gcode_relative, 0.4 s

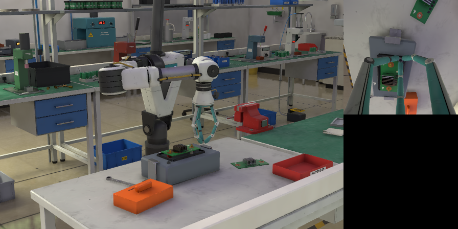R 439 -182 126, -1 1 -100, 86 -50 -1, 9, tips 0 -12 199, 9 5 199, -10 5 199. Base. Camera 1605 -1598 671, -67 71 -23, 73 68 -1

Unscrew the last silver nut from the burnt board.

G91 G1 X15.0 Y11.6 Z-21.6 A-0.2 B0.2 C-23.3 S0.0
M100 (index) 1.3 -0.3 0.8
